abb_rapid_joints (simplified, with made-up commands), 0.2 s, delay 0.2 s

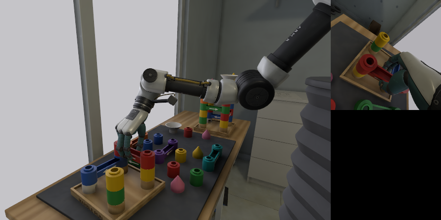R joints 23 19 75 48 -78 -57, 515 -289 113, 0 0 -100, 62 78 0, 25, tips 15 28 124, 24 68 125, 6 68 124, -10 43 56, -22 42 51. Torso joints 457. Base. Camera 433 265 410, -3 -96 -27, -100 2 2
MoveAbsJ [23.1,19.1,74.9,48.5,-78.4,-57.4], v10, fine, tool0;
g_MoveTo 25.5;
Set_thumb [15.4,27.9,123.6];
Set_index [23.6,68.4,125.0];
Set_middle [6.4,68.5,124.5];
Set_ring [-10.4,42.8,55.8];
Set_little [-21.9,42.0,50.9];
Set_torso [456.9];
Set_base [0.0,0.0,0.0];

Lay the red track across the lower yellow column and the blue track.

MoveAbsJ [23.1,19.0,74.7,48.5,-78.3,-57.5], v10, fine, tool0;
g_MoveTo 44.2;
Set_thumb [15.3,15.0,123.9];
Set_index [23.7,80.6,125.3];
Set_middle [6.6,80.7,124.7];
Set_ring [-10.4,41.8,57.8];
Set_little [-21.9,41.0,51.9];
Set_base [0.0,0.1,0.0];
